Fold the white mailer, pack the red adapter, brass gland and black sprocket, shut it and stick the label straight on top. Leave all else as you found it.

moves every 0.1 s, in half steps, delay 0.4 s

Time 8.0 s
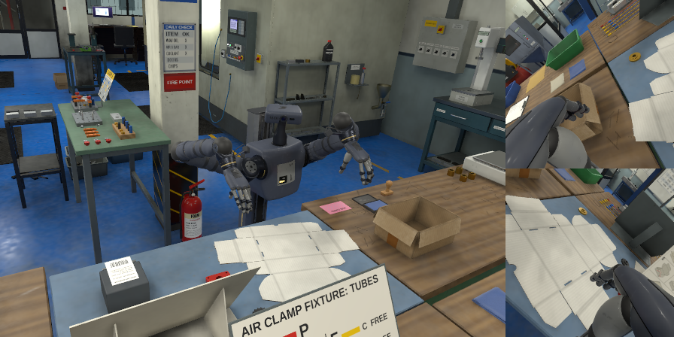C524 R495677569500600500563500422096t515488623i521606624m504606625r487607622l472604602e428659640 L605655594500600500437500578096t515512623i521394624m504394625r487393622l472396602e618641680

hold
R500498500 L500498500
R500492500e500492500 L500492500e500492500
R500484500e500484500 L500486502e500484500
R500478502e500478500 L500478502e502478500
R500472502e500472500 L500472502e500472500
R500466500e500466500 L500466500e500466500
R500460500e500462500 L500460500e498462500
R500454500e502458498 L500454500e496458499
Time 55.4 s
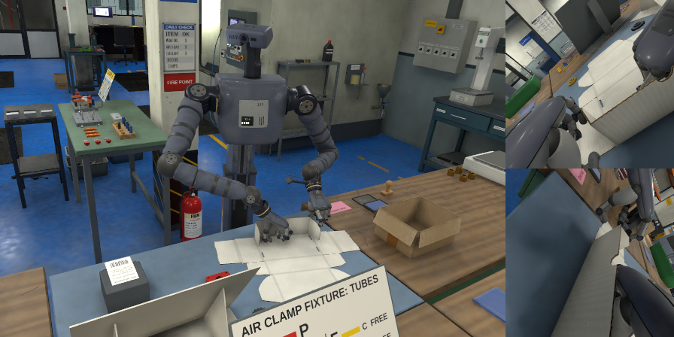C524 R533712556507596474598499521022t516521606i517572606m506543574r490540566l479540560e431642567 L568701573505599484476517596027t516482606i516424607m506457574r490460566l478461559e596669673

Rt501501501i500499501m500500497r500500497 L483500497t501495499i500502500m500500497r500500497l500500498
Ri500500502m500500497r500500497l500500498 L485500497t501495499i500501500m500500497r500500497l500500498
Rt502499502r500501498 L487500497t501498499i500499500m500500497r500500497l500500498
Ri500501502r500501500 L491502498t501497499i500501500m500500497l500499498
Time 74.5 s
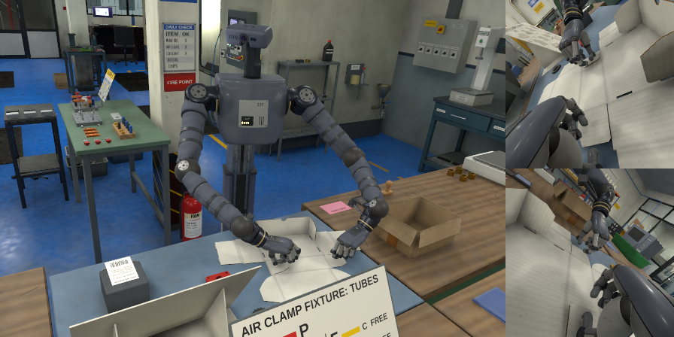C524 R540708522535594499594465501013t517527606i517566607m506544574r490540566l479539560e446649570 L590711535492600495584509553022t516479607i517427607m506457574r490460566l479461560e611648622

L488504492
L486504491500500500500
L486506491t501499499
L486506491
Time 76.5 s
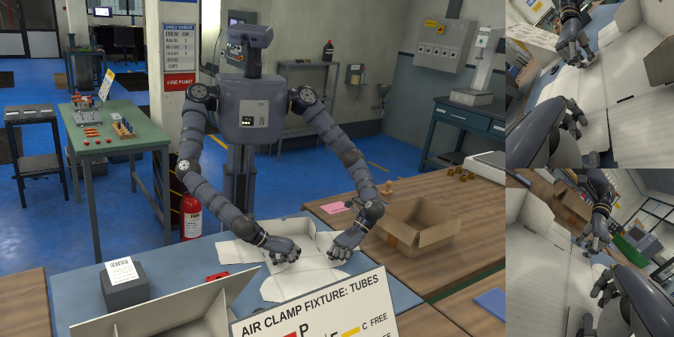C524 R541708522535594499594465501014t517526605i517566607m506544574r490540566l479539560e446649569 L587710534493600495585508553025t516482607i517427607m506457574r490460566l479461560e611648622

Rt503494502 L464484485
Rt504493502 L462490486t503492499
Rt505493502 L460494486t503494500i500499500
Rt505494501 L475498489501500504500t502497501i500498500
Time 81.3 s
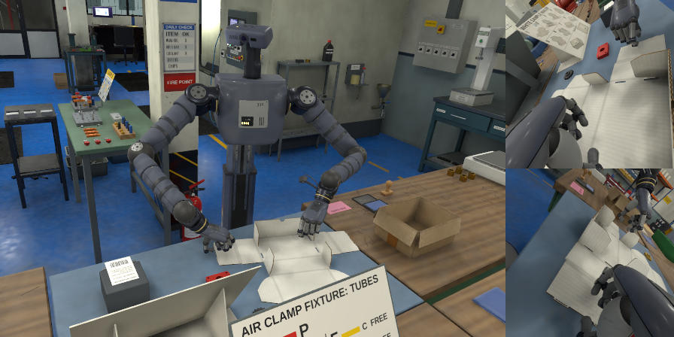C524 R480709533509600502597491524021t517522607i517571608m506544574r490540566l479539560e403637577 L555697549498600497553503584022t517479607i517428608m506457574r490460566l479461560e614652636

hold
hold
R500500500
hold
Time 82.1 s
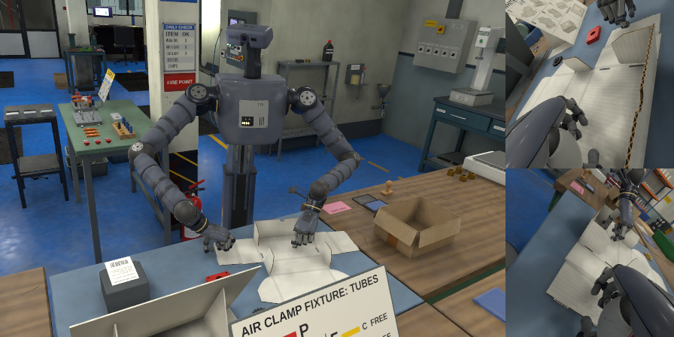C524 R480709533509600502597491524021t517522607i517571608m506544574r490540566l479539560e403637577 L553709551500600500549500587023t517480607i517427608m506457574r490460566l479461560e612656638

hold
R494508499e499496496 L493518497
R489514498 L489532496
R498518498 L491536498
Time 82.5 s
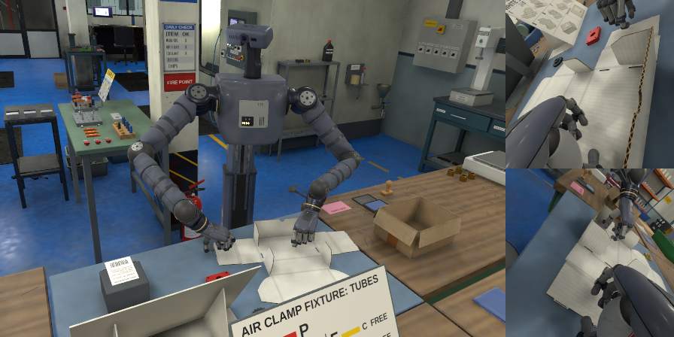C524 R480708533509600502597491524021t517522607i517571608m506544574r490540566l479539560e402637577 L553708552500600500549500587023t517480607i517427608m506457574r490460566l479461560e612656638

R509520502 L498532498
R513514503 L500530502502502498500
R512508499 Li499498501
R513504495 L500530502i499498502
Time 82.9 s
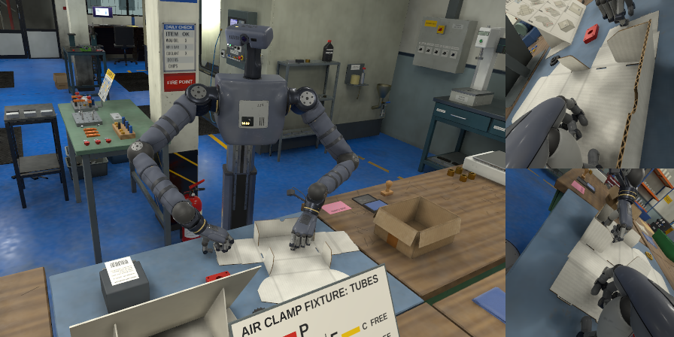C524 R479711533509600502597491524021t517522607i517571608m506544574r490540566l479539560e402637577 L551712551500600499549501587022t517480606i517428607m506457574r490460566l479461560e610657637

R514504497
R514502499 Lt500500502
R516502501i499501500 L500530502502500502500i499497503
R516504501
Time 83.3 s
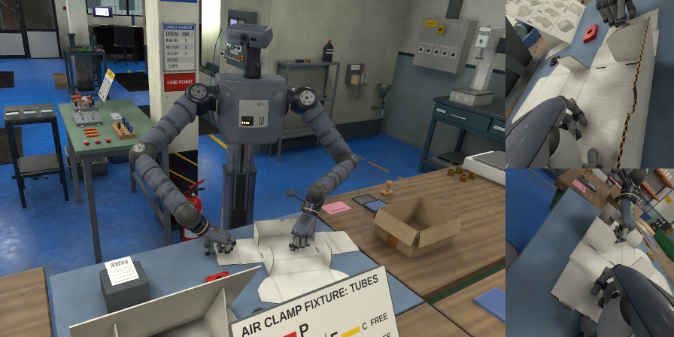C524 R481712534509600502597491524021t517522606i517571608m506544574r490540566l479539560e404639576 L551712551501600499550500587022t517480605i517428606m506457574r490460566l479461560e609657637

R516504501 Li499496503
Rt499503498 Lt500500502
Li499496504
Rt499504498 Li499495504
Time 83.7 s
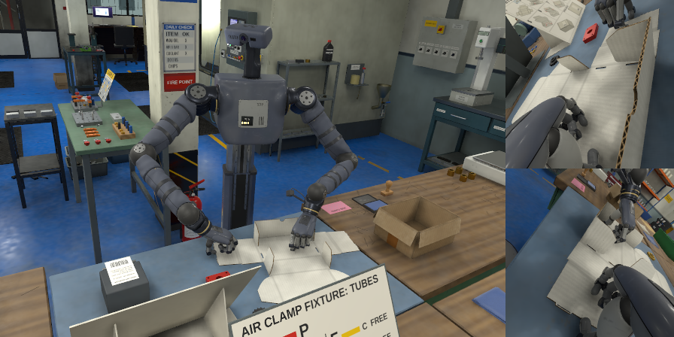C524 R482712534508600501597492524023t517520607i517572608m506544574r490540566l479539560e405639576 L551712551500600499549500587022t516480606i517428606m506457574r490460566l479461560e609657637

Rt499505498 Lt500500503
Li499494504
Rt499506498
R514502499 Li499493504
R514498499t499507497
R514492499
R516486499t500508497 Li498492505
R518480500
R521474502t500509496
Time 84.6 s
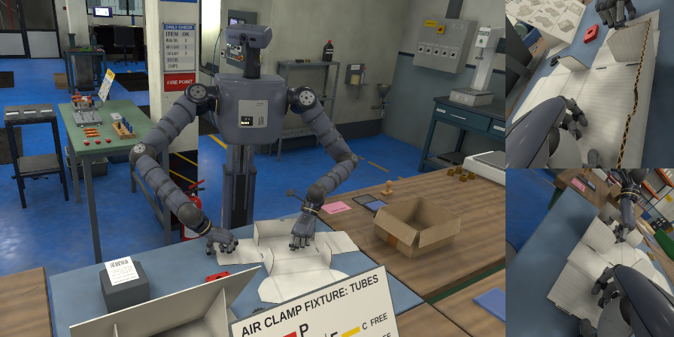C524 R483712534508600502597492524024t516519607i517572608m506544574r490540566l479539560e405639576 L551712551500600499549501587023t516480606i517428607m506457574r490460566l479461560e610657637

R525470501 Li498491505
R529470502t500510496 Li498490505
R534474505
R538476506t499510496
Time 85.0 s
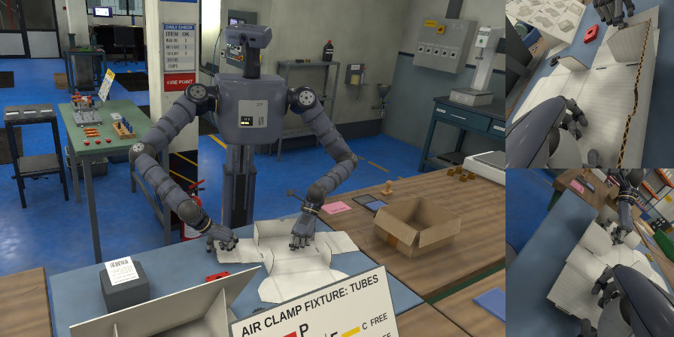C524 R483708535508600501597492524024t517519607i517572608m506544574r490540566l479539560e403637576 L551712551500600499549501587023t516480606i517428607m506457574r490460566l479461560e610657637

R542480507t499509497 Li498489504
R547484508
R549490508t499507499e519496486 Li498489504
R547498508t499505500e521498485 Li498489504
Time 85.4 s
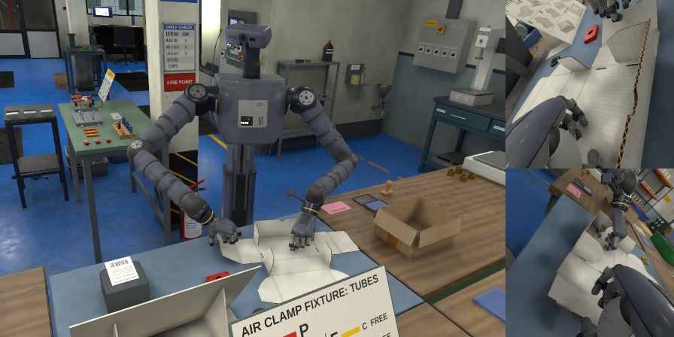C524 R486700535508600501597492523022t517521605i517572608m506544574r490540566l479539560e403635575 L551712551500600499549501587023t516480606i517428607m506457574r490460566l479461560e610657637

R538502504t500502502 Lt501500503
R505496495505500487500t500499503
R468488486508500472500t500496504 Lt502500503
R441490482511500465500t500495503 Lt502501503
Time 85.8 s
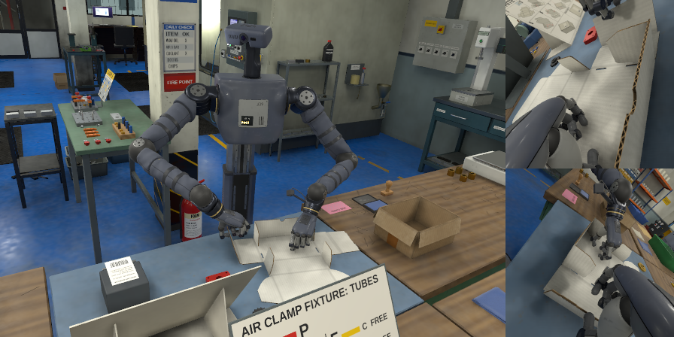C524 R495695538509600501597491524015t516529602i517572608m506544574r490540566l479539560e406633572 L551712551499600498549502587022t516479606i517427607m506457574r490460566l479461560e609657637

R433500482511500463500t500495502 Li498489505
R437514483509500463500t501496501
R448524485507500468500
R467520489506500480500
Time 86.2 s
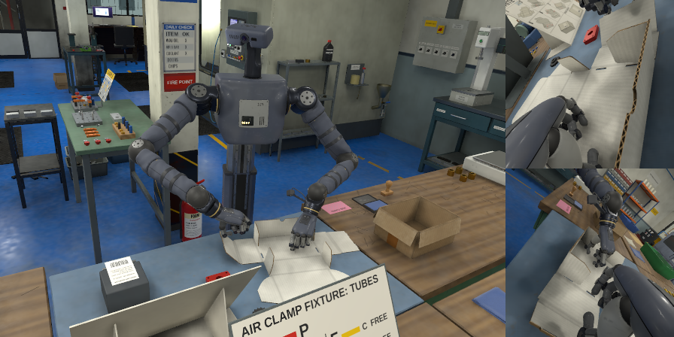C524 R489693537528596507593471523018t516525606i517572608m506544574r490540566l479539560e401636577 L551712551500600499550501587022t516479606i517427607m506457574r490460566l479461560e610657637

Rt500499500
Li498488504
hold
hold
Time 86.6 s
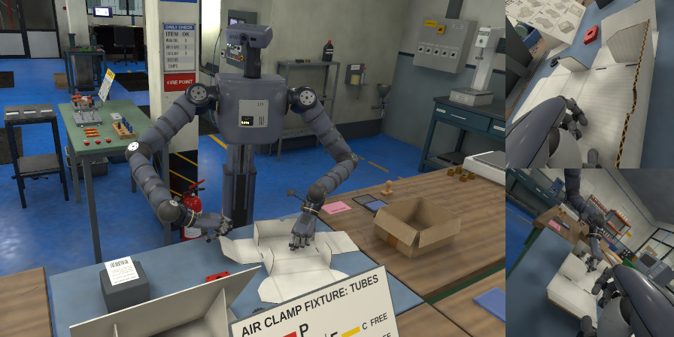C524 R480695535545588511586453522021t517522607i517572608m506544574r490540566l479539560e398641583 L551712551500600499550501587023t516479606i517427607m506457574r490460566l479461560e610657637

Lt502501502
R500504492
R502506489 Li498489505
R502508489 Lt503501503
R502506491
Li498489505
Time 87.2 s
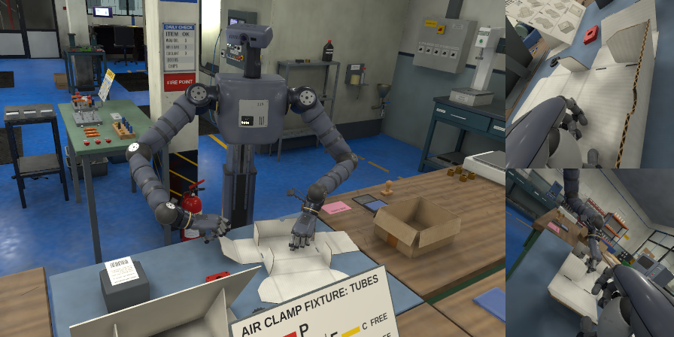C524 R480695535545588511586453522021t517522607i517572608m506544574r490540566l479539560e398641583 L551712551500600499550501587023t516479606i516426607m506457574r490460566l479461560e610657637

hold
hold
Rt500498503i500503505m500500503r500500501 Li498490505
Rt501491512i500512514m499501518r500497509l501498503 Lt503501502
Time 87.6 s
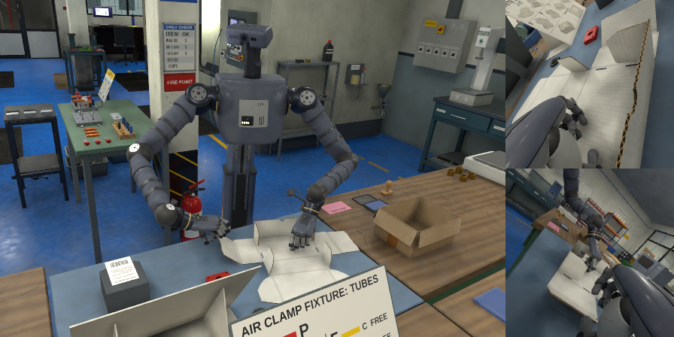C524 R480696534545588511586453522021t517522607i517572608m506544574r490540566l479539560e399641583 L551712551500600498550502587023t516480607i516426607m506457574r490460566l479461560e610657637

Rt501479517i501525517m498520540r498510538l501499523
Rt500471513i504527511m498553546r496543554l497521545
Rt500476505i505516503m499554531r496561545l491555542
Rt498487500i504506500r499553519l492560521
Rt498495498i502503499m500519500l496544498
Rt498498499i500503499m500510500r501514497l501516494
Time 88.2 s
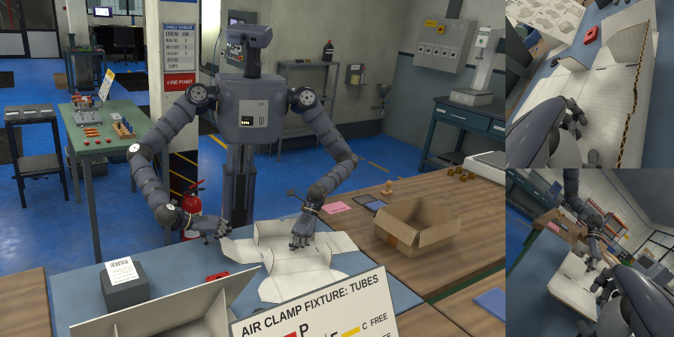C524 R480696534545588511586453522050t518507622i517593625m505552605r490540591l480536574e399641583 L551712551499600498550502587024t516480606i517426608m506457574r490460566l479461560e610657637

Rr500508498l500508496
Lt503500502
R503502497502500500500t500502501i501500500m500498500r500499500l500502499
R521500504504500491500i500499500
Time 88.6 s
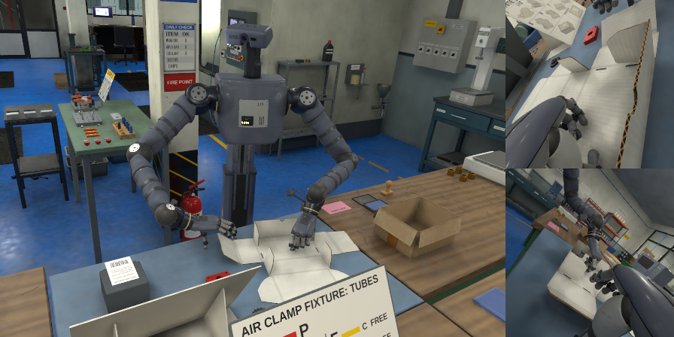C524 R480696534545588511586453522096t516488623i521603625m504602625r487600623l472599605e399641583 L551712551499600498550502587024t516480606i517426608m506457574r490460566l479461560e610657637

R544500513504500483500t500505502i500497501m500497500r500496500l500498501e513518503
R550512514504500483500t500506502i500501500m500501500r500496500l500497501e521522502
R547526510504500489500t500511502i500499500m500499500r500496500l500497502e526526499
R544528507t500503500m500496500r500496500l500500501
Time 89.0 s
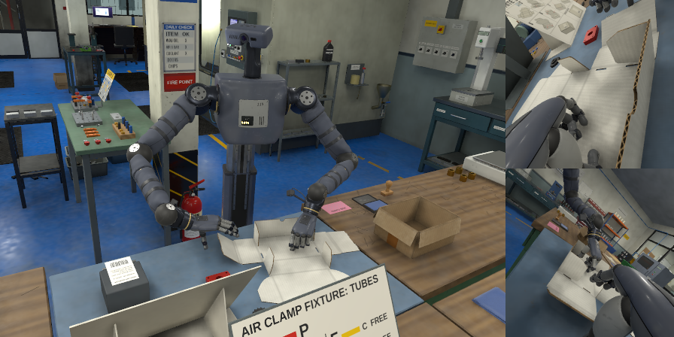C524 R481696535546588511585452521096t515489623i521603625m504605625r487606622l472604603e400642583 L551712551499600498550502587024t516480606i517426608m506457574r490460566l479461560e610657637

R544522505502500498500t500496499i500499499r500495500l500498501 Lt504500502
R538506504m500495500
R533488503502500498500i500501498m500495500r500495500l500495502 Lt504499502
R529470502i500498498m500495500l500498501
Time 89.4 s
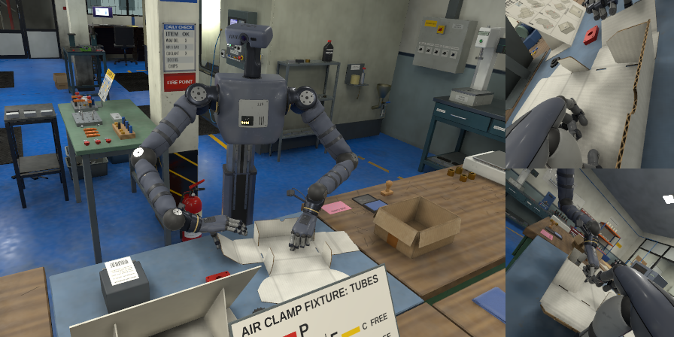C524 R491698539555582514580443520089t515497626i521598626m504604625r487601622l472601604e405647583 L551712551499600498550502587024t516480606i517426608m506457574r490460566l479461560e610657637

R525460501501500496500t500501500i500496498m500495500r500495500l500497501
R522456499501500496500i500499499m500495500
R524458499501500496500i500496500m500495500r500495500l500497501e494486491
R531460502501500496500i500495500m500495500
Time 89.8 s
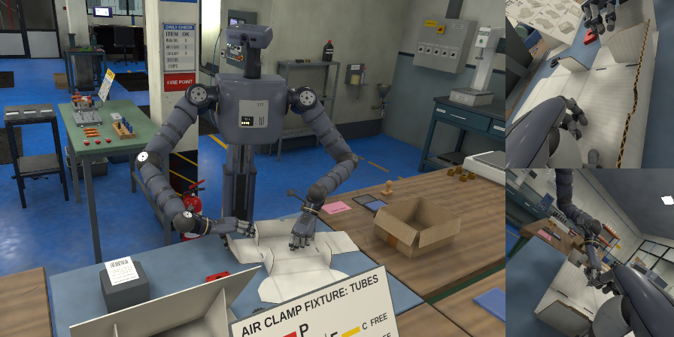C524 R499697541556581514579442520091t515491624i521595627m504597625r488595622l473594608e407648582 L551712551499600498550502587024t516480606i517426608m506457574r490460566l479461560e610657637

R540464504t500507502i500498500m500500499r500496500l500498501
R555470509502500498500t500512503i500498500m500501500r500498500
R566476511m500501500 Li497489505
R574488513500500502500t500512502i500497500m500498500
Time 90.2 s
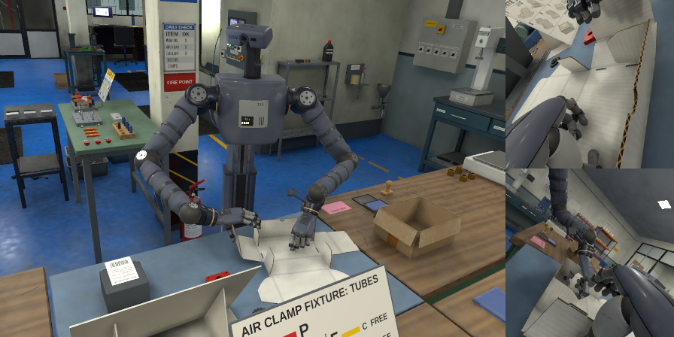C524 R504687542559580514577440520087t515489623i521591625m504591625r488590622l473591608e406646581 L551712551499600498550502587024t516480606i517426608m506457574r490460566l479461560e610657637

R572498513499500506500t500509501i500497500r500499500l500498500e537494474
R522488499499500513500t500508500m500498500 Lt505498501
R464468485497500515500t501506500i500496500m500497500l499500500
R449456482494502522500t501507500i500496500m500496500l500501500
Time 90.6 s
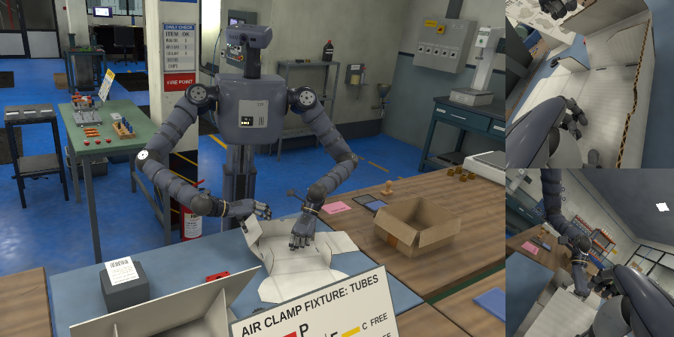C524 R516680545559579515577439519078t515497625i521588625m504591625r488587622l473590609e411646577 L551712551500600498550502587024t516480606i516426608m506457574r490460566l479461560e610657637

R466458487494502530500t500507500i500495500m500496500r500501500l500501500 L503528503503500497500t504501502i497487504
R483462489493504536500t500503499i500498500m500497500l500498500 L504502501505512497500
R491468494494504538500t500504499l500501500 L508468498505526497500i497488504
R494478501493508536500t500495499i500506500m500503500r500501500 L514438489503532497500t499501500
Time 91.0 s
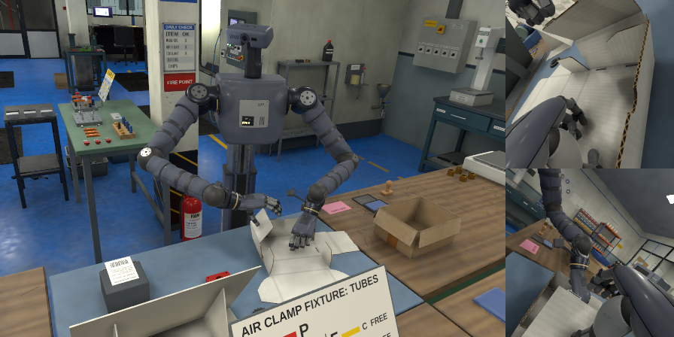C524 R517675545550585512583448521065t515506626i521584625m504588625r488587622l472589609e407637573 L551712551499600498550502586023t517480606i516426608m506457574r490460566l479461560e610657637

R498490509495512532500t500494499i500507500m500504500r500501500l500503499 L517422484503534497500t497499499i501503498
R507500523498518529500r500501500 L526426476503536497500t496499498i501508496
R520508535498524527500t500497500i500503500m500502500r500502500e524462477 L534436466502536498500t498498499i502509497
R527516539498526527500r500501500 L539454455502536500500i501507498
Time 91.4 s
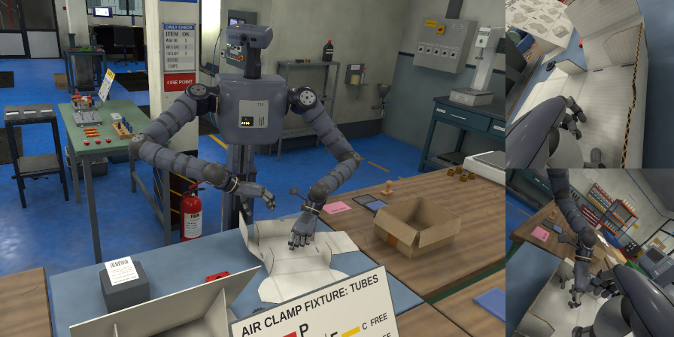C524 R512667543526596506594473520056t515512625i521581625m504584625r488587622l472589609e406623567 L552707550501600500561500579030t521480608i514414612m506457574r490460566l479461560e614652633

R529522541500526527500t500498500i500502500m500502500r500502500l499504499 L542470446502534500500t500498500i501505499
R526524537501528526500m500501500r500501500 L544482437502534500500i501505500
R523524532501528522500m500502500r500501500l499504499 L547490435502536498500i501505500
R518522525499532513500t500499500m500501500r500501500l500502499 L551502442502536498500t500499500i500504500
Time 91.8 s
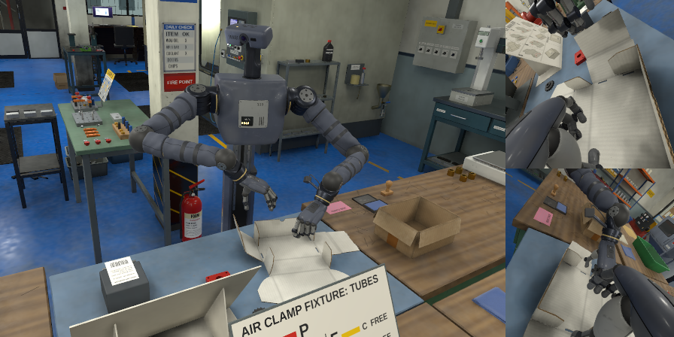C524 R513668549505600501600495506068t515505624i521588625m504588625r488589622l473587610e411615562 L559692545503600501580497560025t517479606i516422608m506457574r490460566l479461560e617643624

R514522519498536502500t500499500i500501500m500501500l500502499 L554514454502534498500t500500499i500502499l500500499
R514526516497538497500t500499500m500501500r500501500 L536514476500522498500t500499500i500501500
R513528514497538497500t500499500i500502500r500502500 L513506493t500499499i500503499
R513528512499536496500t500499500m500501500 Lt500494499i501507498m500500497r500500498l500500498
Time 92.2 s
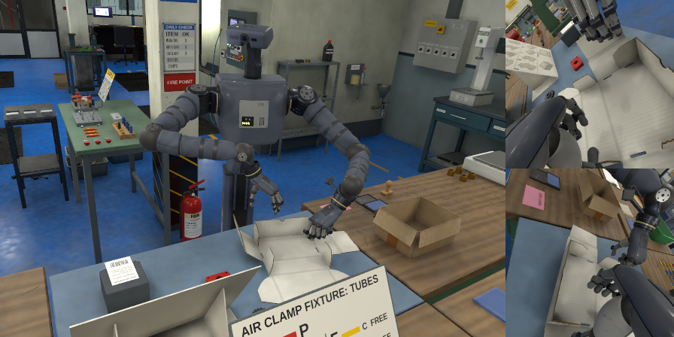C524 R518673556488599502598513485071t515504624i521590625m504590625r488590622l472591609e421615558 L569689531504600502593496537020t517477606i517429608m506457574r490460566l479461560e610638611

R513528512499536494500t500498500m500502500l500504498 Lt500499500i500501500m500499500r499500500l500500501
R510532508497538497500i500501500 Li499498501m500500501r500500501l500500501
R507536505497536497500e520536508
R507556503499522496500e513538512 Li500498501
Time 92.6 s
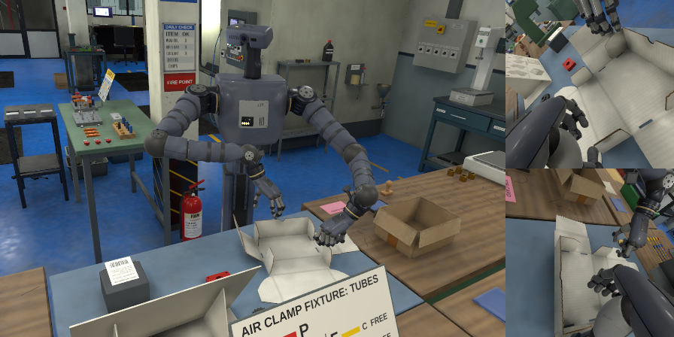C524 R521678559490599504590511458073t515503624i521591625m504591625r488592622l473590609e424622559 L575691527505600501597495524017t517476606i517431607m506457574r490460566l479461559e607637606

R504580499500508498500e508542517
R501588496
R501582494
R499566496
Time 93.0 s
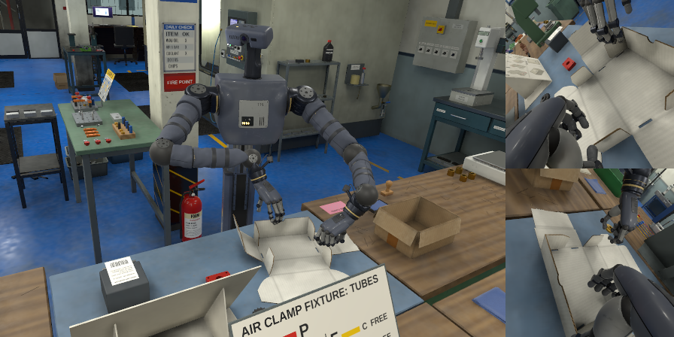C524 R524686561495600504577507436076t515501624i521592625m504593625r488592622l474590609e428630561 L575691527505600501597495525016t517475606i517431608m506457575r490460566l479461560e607637606

R499548496
R502532489
R501528485
R499530486
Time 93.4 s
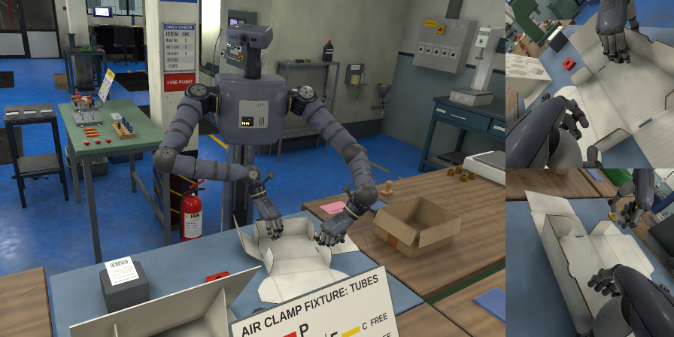C524 R524704560495600505576507435076t515501624i521592625m504593625r488592622l474590609e429639565 L575691527505600501597495525017t517475606i517431608m506457575r490460566l479461560e607637606

Ri500507500m500503501
R494528491i500509500m500504501
Ri500512499
Ri500514499m499506501l499504499
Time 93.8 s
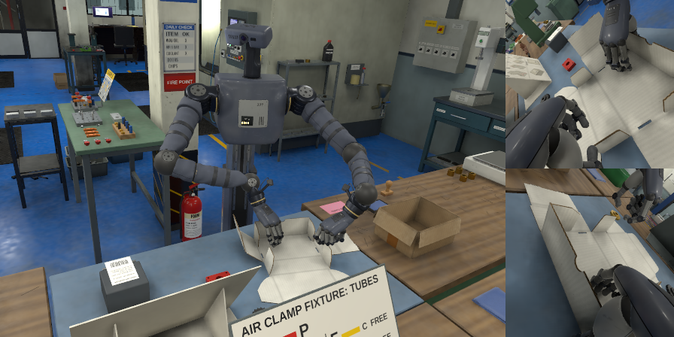C524 R525707558498600503576503435072t515501624i521586625m504590625r488592622l474590609e429640566 L574690528505600501597495525017t517475606i517431608m506457575r490460566l479461560e607637606

Ri500515499
Ri499516499m499506502 L503504493
Ri499517499m499506502 L506508489
Ri499518498m499507502
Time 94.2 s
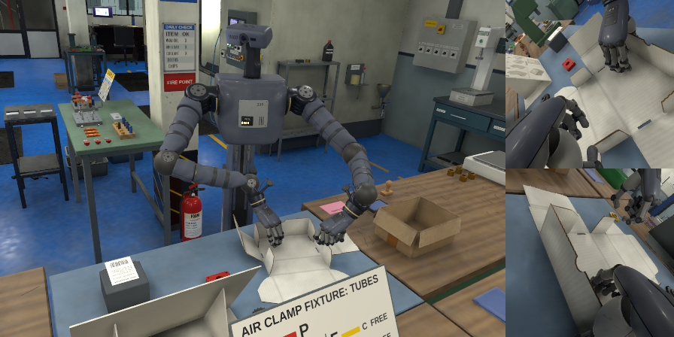C524 R525707558499600502576502436071t515501624i521585625m504590625r488592622l474590609e429640566 L575691527505600501597495525017t517475606i517431608m506457575r490460566l479461560e607637606

Ri500510498
Ri500494500m498510502
Ri500490501m498512503
Rm498512503 Lt500498501i500503500
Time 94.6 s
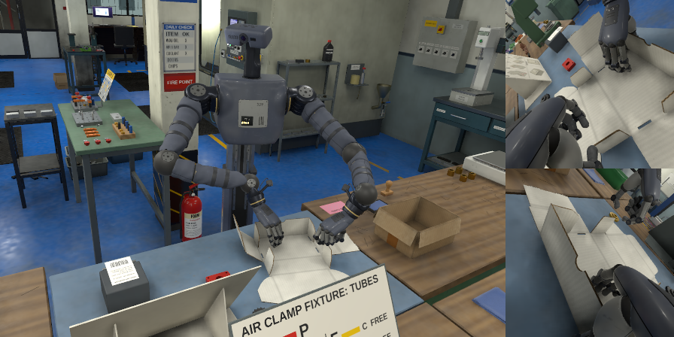C524 R526707558499600502577502436078t515501624i521598625m505589624r488592622l473594607e429640566 L575691527505600501597495525017t517475606i517431608m506457575r490460566l479461560e606637606

Ri500495501m498513503 L501514496t500497500i500503499m500500499r500500499
Rm498514503 L501526496t500499500i500502500r499500500
Ri501495501m498515503 L501534494t501496500i501503500
Rm497516503 L503534493t501498499i501503499r500500499l500500499
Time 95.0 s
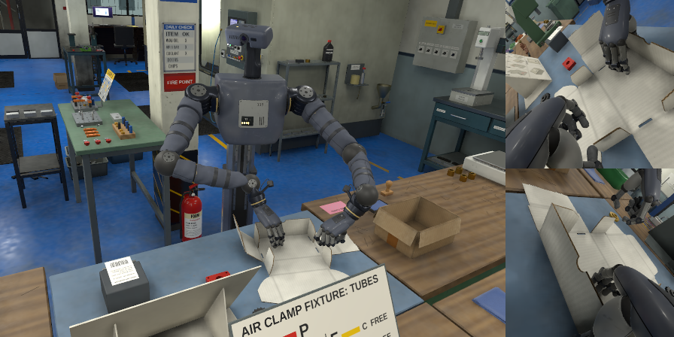C524 R526707558498600501576502436076t515501624i521596625m505588624r488592622l473594607e429640566 L575691527505600501597495525017t517475606i517431608m506457575r490460566l479461560e607637606

Ri501495501m497517502 L501534496t501500500i500502500m500500501r501500500l501500500
Rm497517502 L501534496t500497500i500504500
Rm497518502 L501524494r500500501
Ri500497500m497519502 Lt500496500
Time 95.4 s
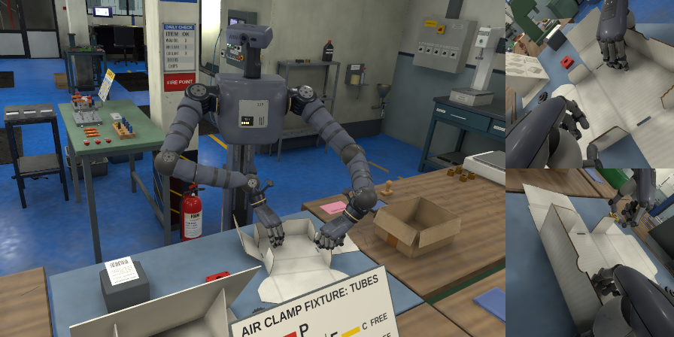C524 R526707558498600501576502435075t515501624i521594625m505588624r488592622l473594607e429640566 L575696527505600501597495525012t517472606i518434608m506457574r490460566l479461560e605639605

Rm497519501 Lt500496498i501504498m500500499r499500499l500500499
Rm497520501 L503504495t500501500i500501500m500499500r500499500l499500500
L503504495t500498500i500504500
Rm497520501 Lt500498501i500504501
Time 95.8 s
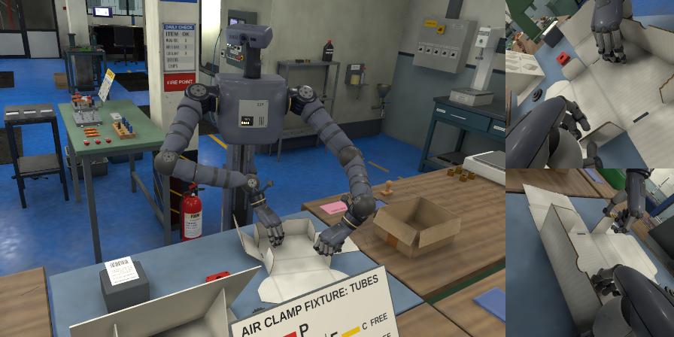C524 R526707558499600501576502435075t515501624i521592626m504589625r488592622l473594607e429640566 L575701527505600501597495525007t518469606i518438608m506457574r490460566l479461560e603640605

Ri500499500 Lt500496500l501500500
Rm497521500 Lt500496500i501505500
Ri499500500 Lt500501500i501505500r500501500
Rm497522500 Lt500502500i501505500
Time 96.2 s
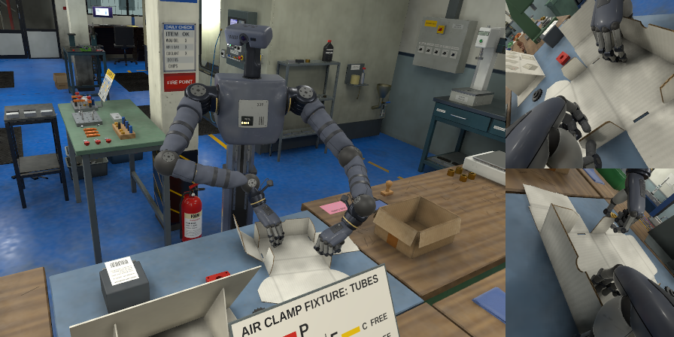C524 R526707558498600501576502436074t515501624i521591626m504589625r488592622l473594607e429640566 L575701527505600501597495525004t518467606i518441608m506456574r490459566l478461560e603640605

Ri500501500 Lt500497498i500503498m500501499r500500499l500500499
Lt502487493i502509493m500500497r500500497l500500497
Rm497522500 L499496506495500495500t502480489i503514489
Ri500501500 L494486522486498491500t502481489i503514490m500500497r500500497
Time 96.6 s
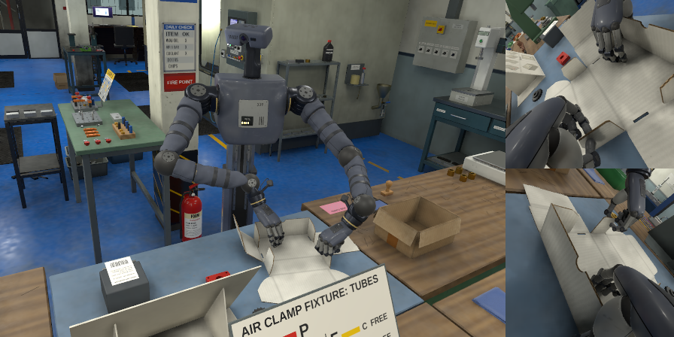C524 R526707558498600501576502436075t515501624i521591625m504590625r488592622l473594607e429640566 L575701527505600501597495525000t517466607i519447608m506456575r490460566l479461560e603640605

L493484534477496489500i503515489m500500497r500500497l501500498
L492490540471494490500t503481488m500500497l501499498
L490496541469494490500i504516488m500500497r500500497l501499498
L488502537471492488500t503482488m500500497r500500497l500500498
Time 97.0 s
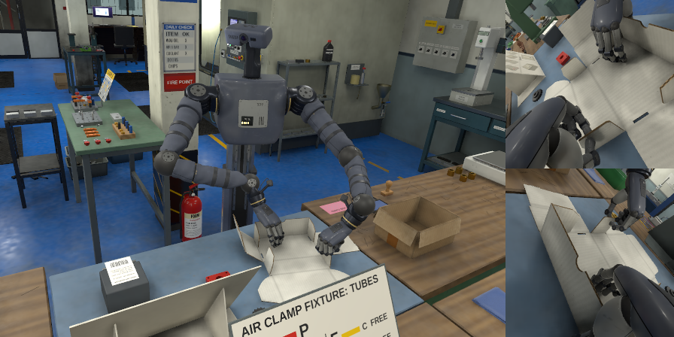C524 R525707558499600502577502436075t515501624i521591625m504590625r488592622l473594607e429640566 L575700528508600497597493525000t518463606i519449607m506455572r490460564l479461557e608641610

L484508532474488485500
Ri499500500m498518500 L483512528476484485500m500500497r499499497l500500498
L483516524478482484500
Rm498516501 L484520520479480486500i504517487m500500497l500499498
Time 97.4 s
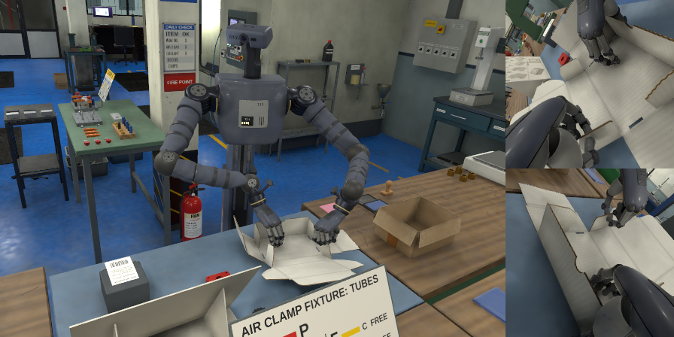C524 R526707558499600501576502436077t515501624i521592625m504594625r488592622l473594607e429640566 L573696535517595476594491532000t517462606i519449608m507455569r491460560l479460555e618643626

L485522515479478488500
Rm498515501 L486524513479476488500m500500497r500499499l500499499
L487526515478476490500
Rm498514501 L489530515476478493500
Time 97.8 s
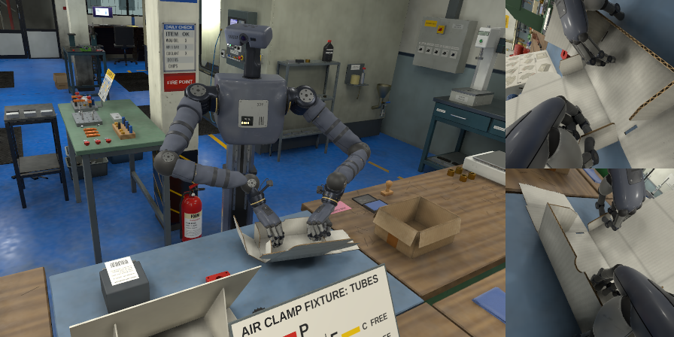C524 R525707558499600501576502436078t515501624i521593625m504595624r488592622l473594607e429640566 L570696540532586461588487545000t517462606i519448608m507455566r490459558l479460552e619646635

L493532514475484497500r500498499
Ri500499500m498513502 L497536513475490499500
L500542508483494497500e478526540
Rm499512502 L504548501492498493500
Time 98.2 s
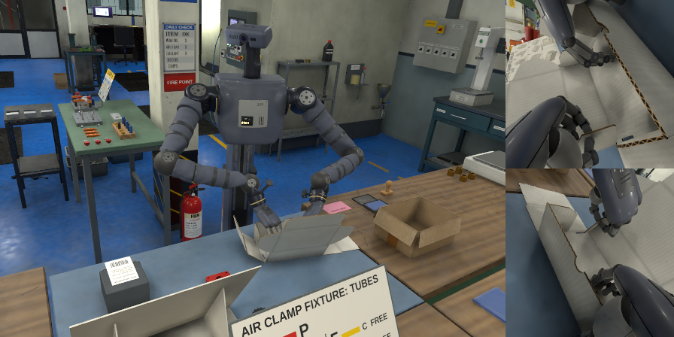C524 R525707558499600501576502436078t515501624i520593625m504595625r488592622l473594607e429640566 L567697544545576453578491561000t516462606i519448608m507455562r490459557l478459551e613656643

R496528491m499511502 L509542494
Rm499510502
Rm498509502
Rm498509501
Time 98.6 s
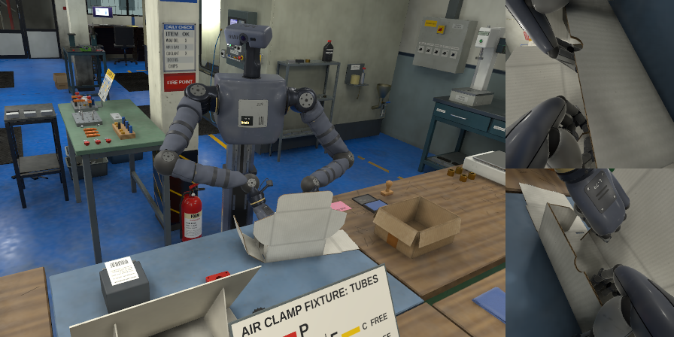C524 R525707558499600501576502435078t515501624i520592625m504596625r488592622l473594607e429640566 L565701547550566444574501567000t516462605i519448608m507455562r490457556l478459551e608662651

R496526493m498508501
R497492495508500510500e507478484
R499448496508494510500t500502500i501499500m499505501r500499500l500499500e502454473
R503412495508482509500m500495499e497434468
